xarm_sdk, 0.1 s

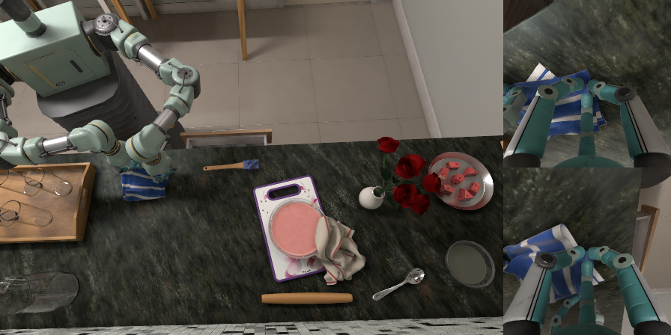R 481 99 926, 4 4 -100, -48 88 2, 9, tips 0 -12 147, 8 5 147, -14 8 147. L 558 200 926, -3 -4 -100, 23 97 -5, 7, tips 0 9 147, 11 -7 147, -11 -7 146. Base. Camera 1025 393 1899, -34 11 -93, 39 92 -4
right.set_servo_cartesian([481.4, 99.2, 926.4, 178.9, 3.2, -151.5])
right.set_gripper_position(53)
right.move_thumb(0.0, -12.4, 146.9)
right.move_index(7.9, 4.8, 147.1)
right.move_middle(-13.8, 7.6, 146.9)
left.set_servo_cartesian([558.2, 199.8, 925.7, -177.2, -1.0, 166.6])
left.set_gripper_position(45)
left.move_thumb(0.0, 9.2, 146.7)
left.move_index(11.3, -6.7, 147.3)
left.move_middle(-11.0, -6.6, 146.2)
base.move(0.0, 0.0, 0.0)

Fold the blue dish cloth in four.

right.set_servo_cartesian([481.6, 98.3, 924.2, 179.0, 2.8, -151.6])
right.set_gripper_position(0)
right.move_thumb(0.0, -6.4, 146.9)
right.move_index(2.9, 1.8, 147.1)
right.move_middle(-13.5, 7.6, 145.9)
left.set_servo_cartesian([558.7, 200.6, 923.4, -177.2, -1.1, 166.6])
left.set_gripper_position(0)
left.move_thumb(0.0, 4.2, 146.7)
left.move_index(5.3, -3.7, 146.3)
left.move_middle(-7.0, -4.6, 146.2)
base.move(-0.1, 0.2, 0.0)
